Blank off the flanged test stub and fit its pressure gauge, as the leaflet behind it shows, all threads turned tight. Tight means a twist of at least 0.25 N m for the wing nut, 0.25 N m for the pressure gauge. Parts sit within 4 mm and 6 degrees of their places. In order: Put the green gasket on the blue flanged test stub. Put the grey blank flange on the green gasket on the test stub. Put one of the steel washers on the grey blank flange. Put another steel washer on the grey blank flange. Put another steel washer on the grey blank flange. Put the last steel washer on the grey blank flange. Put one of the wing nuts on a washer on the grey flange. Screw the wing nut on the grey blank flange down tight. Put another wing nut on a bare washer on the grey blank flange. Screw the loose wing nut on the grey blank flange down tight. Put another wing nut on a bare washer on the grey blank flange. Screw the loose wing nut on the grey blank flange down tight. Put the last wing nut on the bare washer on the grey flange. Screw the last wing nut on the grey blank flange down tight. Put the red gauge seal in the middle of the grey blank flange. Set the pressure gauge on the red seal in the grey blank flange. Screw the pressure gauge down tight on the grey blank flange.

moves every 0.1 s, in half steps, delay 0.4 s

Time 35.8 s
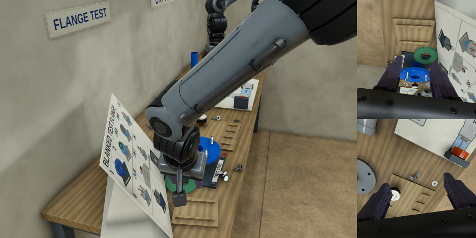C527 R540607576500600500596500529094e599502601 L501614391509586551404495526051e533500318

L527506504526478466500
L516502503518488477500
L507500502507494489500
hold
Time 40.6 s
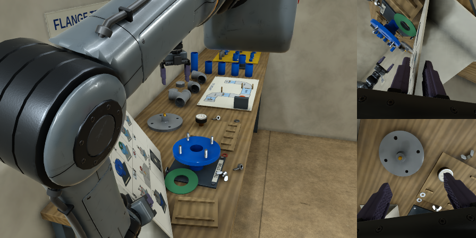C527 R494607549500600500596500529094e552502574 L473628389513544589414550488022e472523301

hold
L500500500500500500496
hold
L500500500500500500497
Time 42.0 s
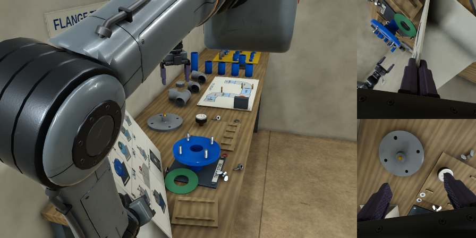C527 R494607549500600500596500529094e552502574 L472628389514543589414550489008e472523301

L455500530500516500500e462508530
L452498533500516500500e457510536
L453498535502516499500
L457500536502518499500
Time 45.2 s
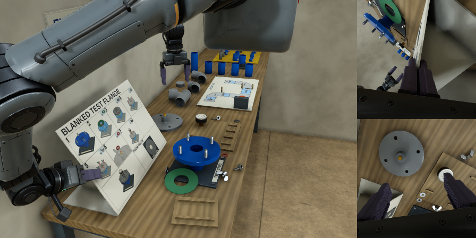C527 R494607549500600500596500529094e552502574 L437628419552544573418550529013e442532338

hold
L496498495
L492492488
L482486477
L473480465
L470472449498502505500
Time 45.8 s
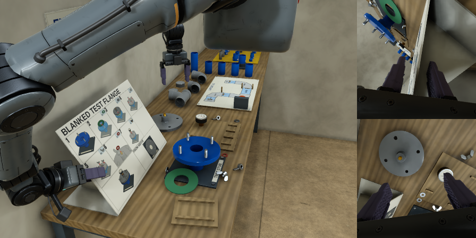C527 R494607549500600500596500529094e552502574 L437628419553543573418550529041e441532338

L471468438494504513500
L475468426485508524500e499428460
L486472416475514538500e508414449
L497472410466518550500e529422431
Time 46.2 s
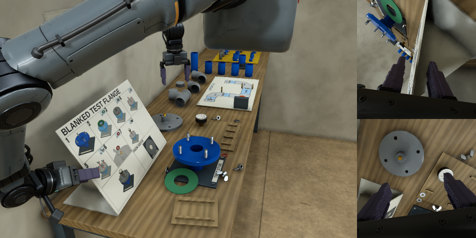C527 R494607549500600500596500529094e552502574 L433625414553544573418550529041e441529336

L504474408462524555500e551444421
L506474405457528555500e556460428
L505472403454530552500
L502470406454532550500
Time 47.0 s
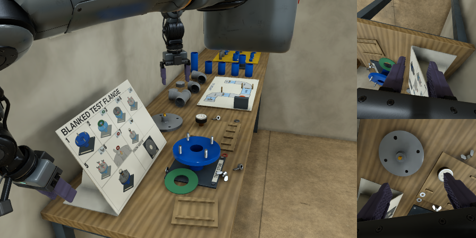C527 R494607549500600500596500529094e553502574 L429612378525591533409510539041e453504311

hold
hold
hold
hold
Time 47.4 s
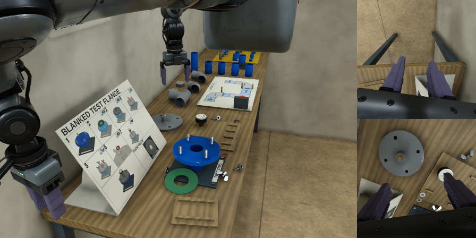C527 R494607549500600500596500529094e553502574 L430608363504600506416500554041e461502305

hold
hold
hold
hold
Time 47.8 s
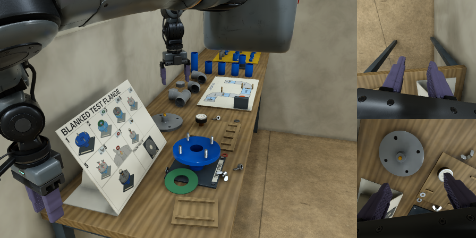C527 R494607549500600500596500529094e553502574 L430607360500600500418500557041e461502304

B498497500
B491490500
L503502503 B482480500
B474470500
B467462499
B462457499
B460454500
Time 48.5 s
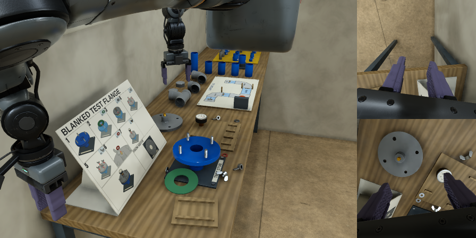C527 R496607550500600500596500529094e554502575 L432607362500600500418500557041e463502305

B461455500
L500500500 B464459500
B469465499
B476472499
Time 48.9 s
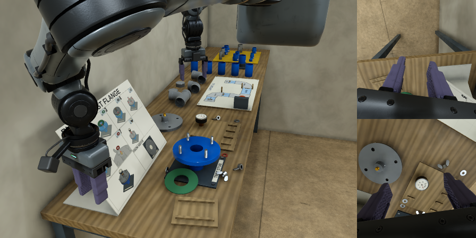C527 R517607562500600500596500529094e572502585 L452607374500600500418500557041e481502316

B485482500
B494493500
hold
hold
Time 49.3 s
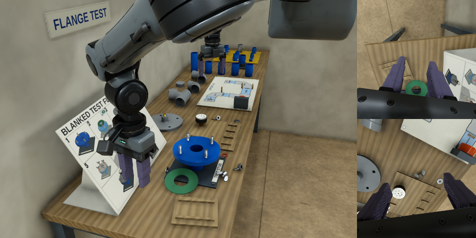C527 R535607573500600500596500529094e594502598 L471607384500600500418500557041e502502328

hold
hold
hold
hold
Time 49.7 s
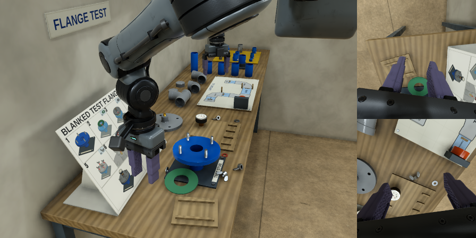C527 R540607576500600500596500529094e599502601 L476607387500600500418500557041e507502331

L503512516502496499506
L509526537504490499500
L514546565506482498500
L517562587508474497500
L522572600508470497500
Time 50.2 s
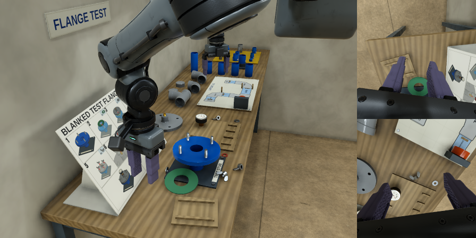C527 R540607576500600500596500529094e599502601 L476607387500600500418500557041e507502331

L524574608509470497500e439546580
L523574610509470497500e446552584
L522574607509468497500e459562584
L523572602509470497500e472566579
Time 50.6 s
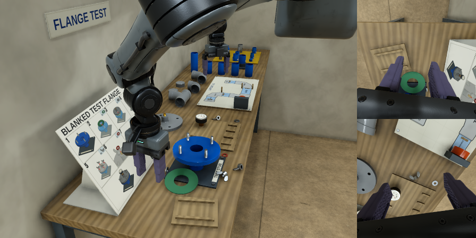C527 R540607576500600500596500529094e599502601 L478617400501600504411499546047e498506339

L520566595509472495500e482562572
L515550573507478496500e492550556
L509532545506488498500e497532535
L505514520502494499500
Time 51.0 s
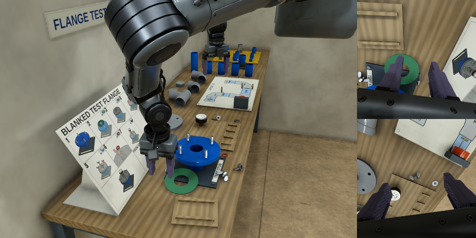C527 R540607576500600500596500529094e599502601 L483633424502599511403499523047e486518358

L501504504
hold
hold
hold
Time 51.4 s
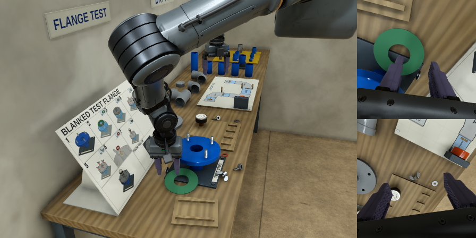C527 R540607576500600500596500529094e599502601 L487644440503599516400502508047e483529370

hold
hold
L497498499
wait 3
L501514502
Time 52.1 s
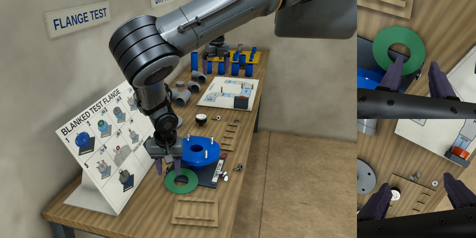C527 R540607576500600500596500529094e599502601 L487645441503599516400502507047e483529371

L499528504
L501540508
L501544508
L502536506
L501520504
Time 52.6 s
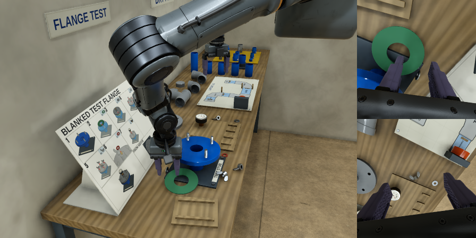C527 R540607576500600500596500529094e599502601 L487645441503599517400502507047e483530371

L499508503
L498502501
hold
L500500500500500500460
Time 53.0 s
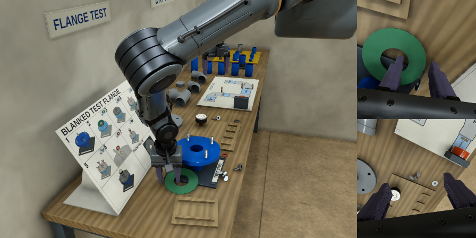C527 R540607576500600500596500529094e599502601 L487655443503599516400502507047e484535375

L500500500500500500460
L500500500500500500460
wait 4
L500500500500500500490
L500498500500500500490
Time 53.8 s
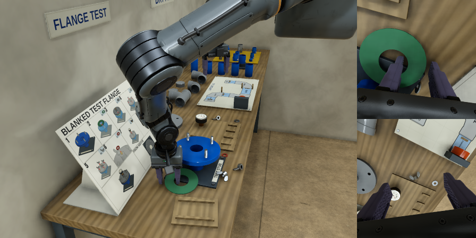C527 R540607576500600500596500529094e599502601 L487656443503599516400502507047e485536376

L499492498500500500490
L496486495
L488480485
L479474471
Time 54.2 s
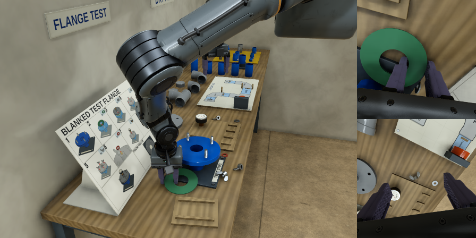C527 R540607576500600500596500529094e599502601 L487656443503599516400502507035e485536376

L470472457e498466465
L467474452
L472480461
L480488473
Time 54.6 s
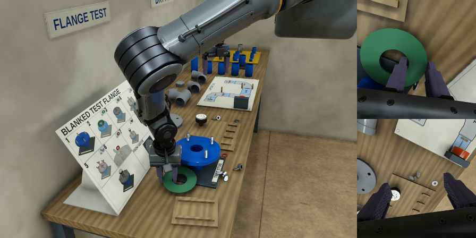C527 R540607576500600500596500529094e599502601 L486653441503599517400502507034e484534374

hold
L497498497
hold
hold
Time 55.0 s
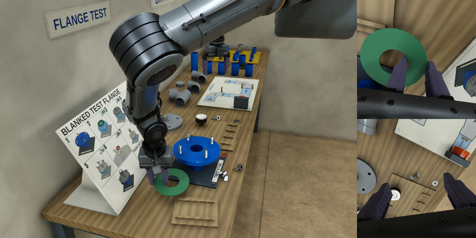C527 R540607576500600500596500529094e599502601 L480648432503599517400502507034e485528366

L497482499498500501500
L498462501
L503434509494500500500
L515416525492500501500e482458510
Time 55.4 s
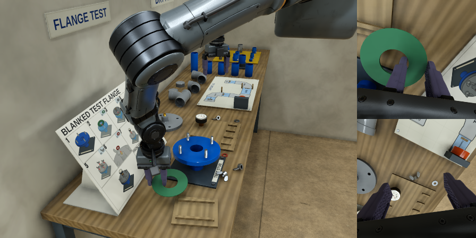C527 R540607576500600500596500529094e599502601 L478647431503599516400502507034e485527365

L528412550492500501500
L544422567490500501500
L560440581490500501500
L567458589489500499500e468498610
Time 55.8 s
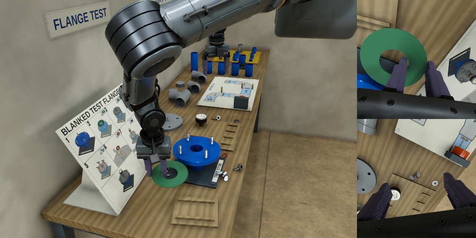C527 R540607576500600500596500529094e599502601 L479639431502599514400501507034e484523363

L564484588489500499500e476510620
L556506578492500501500e490522613
L544520555494500500500
L526520531
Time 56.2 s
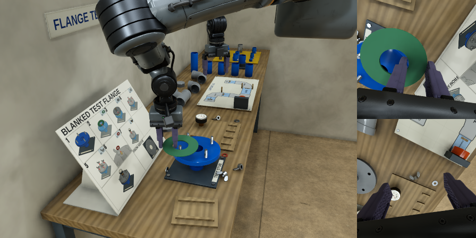C527 R540607576500600500596500529094e599502601 L489621447501600507400501506034e478517375

L510514511
L503504503500500500500
L500500500
hold
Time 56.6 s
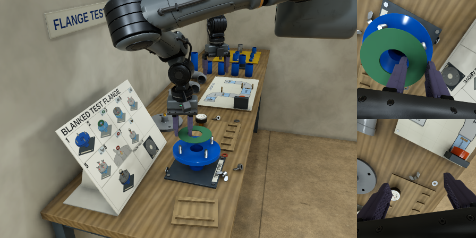C527 R540607576500600500596500529094e599502601 L500622461501600501400501506034e476521398

hold
L500508500
L500518500
L501526502
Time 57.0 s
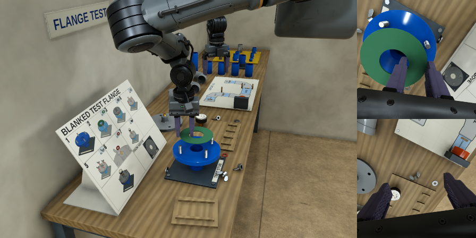C527 R540607576500600500596500529094e599502601 L501623463501600501400501506034e476523401

L501528502
L501526502
L498524501
L500526500
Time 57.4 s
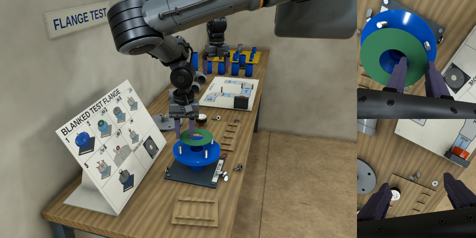C527 R540607576500600500596500529094e599502601 L501625463501600500400501506034e476524401

L500528500
L500522500
L499514498
L500506500
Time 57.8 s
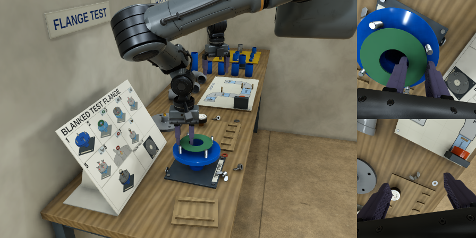C527 R540607576500600500596500529094e599502601 L501631463501600500400501506034e478527402

L500502500
hold
hold
L500500500500500500513
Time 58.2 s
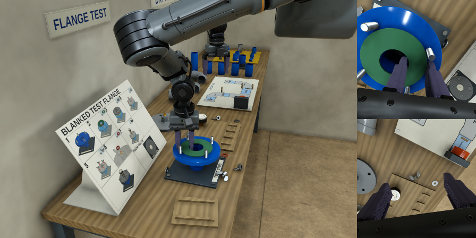C527 R540607576500600500596500529094e599502601 L501636463501600501400501506034e479530402

hold
hold
hold
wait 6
R492504496500500500460 L500496500
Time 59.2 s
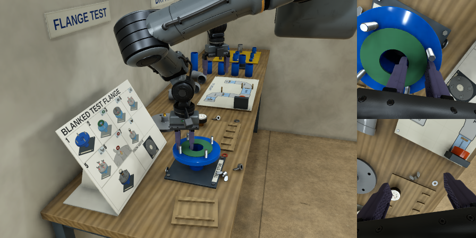C527 R540607576500600500596500529094e599502601 L501636463500600500400500506040e479530402

R478510491500500500460 L500488500
R456522481500502500460 L499474496e492480496
R431534471500504500500 L497458491500502500500e488468489
R411544463500504500500 L488448472500510500500
R403548457500504500500 L480448448500518500500
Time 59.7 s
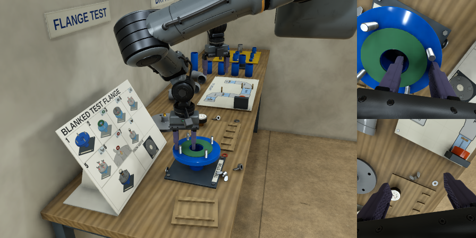C527 R540607576500600500596500529094e598502601 L501636463501600500400500506047e479530402

R397550453501504502500 L472456419500526500500
R398552455501506502460 L467468397500534500500
R398552455e394534444 L463472388500538500500e515450385
R398550455500504500500 L463474386500538500500
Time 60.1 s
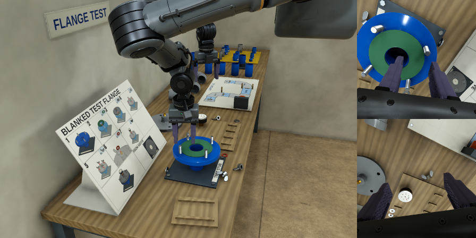C527 R526615570500600500596500527094e580504599 L500628460500600501400500510047e476524399

R401548458501504502500 L460474385498540501500
R408546460501506502500 L462474384498540501500
R426538468 L462474384500540500500
R446526478 L460474385500540500500e569468400
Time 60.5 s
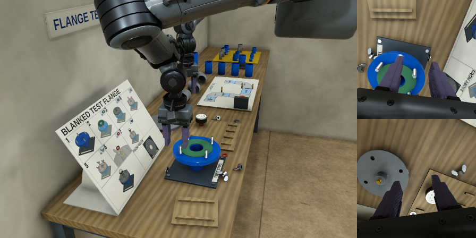C527 R506625561500600500597500523054e555512588 L494620442500600501404500529047e477514376

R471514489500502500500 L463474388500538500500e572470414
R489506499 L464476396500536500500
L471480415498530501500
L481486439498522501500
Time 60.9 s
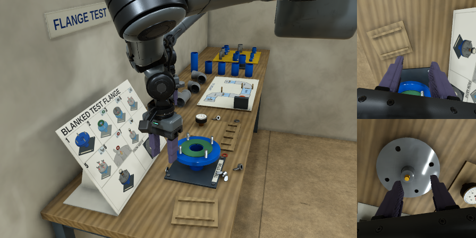C527 R483636551500600500598500520050e538521572 L484613414500600501420500559047e488506351

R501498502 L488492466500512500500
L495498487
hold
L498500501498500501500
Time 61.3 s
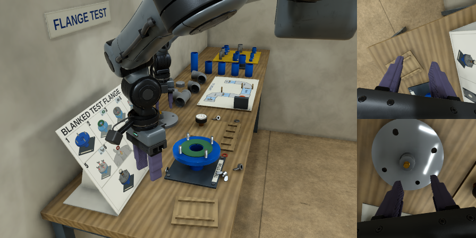C527 R480638550500600500598500519050e535523568 L477608391500600500438500578047e504501334

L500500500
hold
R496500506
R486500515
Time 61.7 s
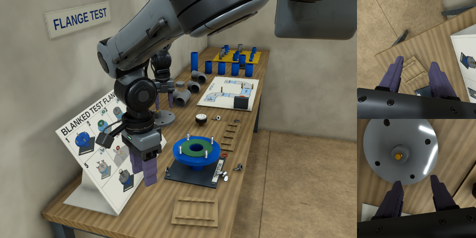C527 R480638550500600500598500519050e535523569 L475607387500600501442500581047e507501331

R476500529
R469500540
R469500540
R473498533
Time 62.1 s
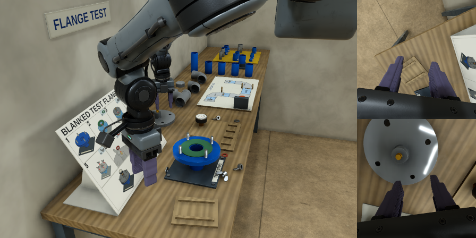C527 R480638550500600500598500519050e535523568 L475607387500600500442500581047e506501332

R482498521
R492500509
hold
hold
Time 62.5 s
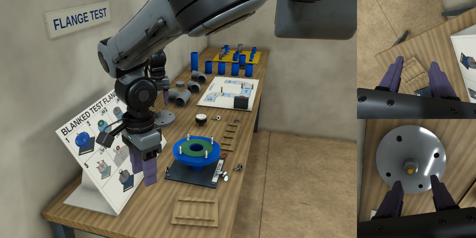C527 R473638558500600500598500519050e533524565 L475607387500600500442500581047e506501332

hold
R500512500
R500528500
R502546499
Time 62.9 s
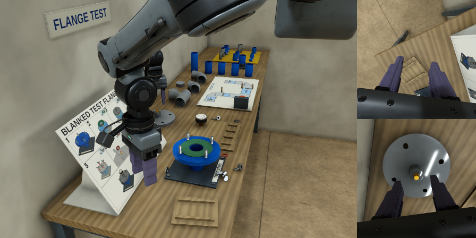C527 R471638561500600500598500519050e531525563 L475607387500600500442500581047e506501332

R501556497
R499552498
R500542500
R501526502
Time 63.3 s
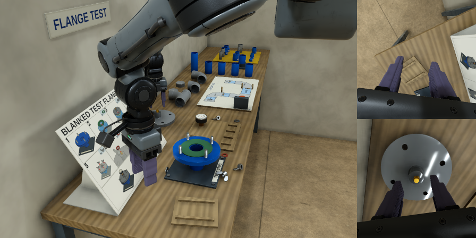C527 R471642561500600500598500519050e531527561 L475607387500600500442500581047e506501332

R501514502
R498506501
hold
hold
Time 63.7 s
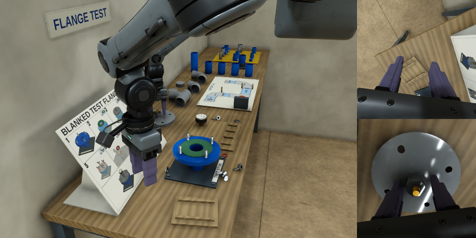C527 R471652560500600500598500519050e530536552 L475607387500600500442500581047e506501332

R500500500500500500460
R500500500500500500460
R500500500500500500460
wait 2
R500500500500500500461
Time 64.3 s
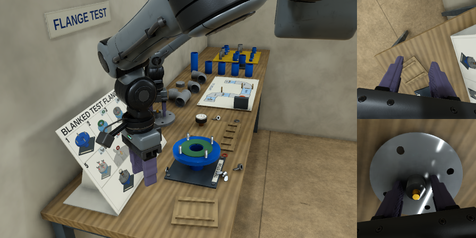C527 R471653561500600500598500519050e529538549 L475607387500600500442500581047e506501332

hold
hold
R500498500
R500494500
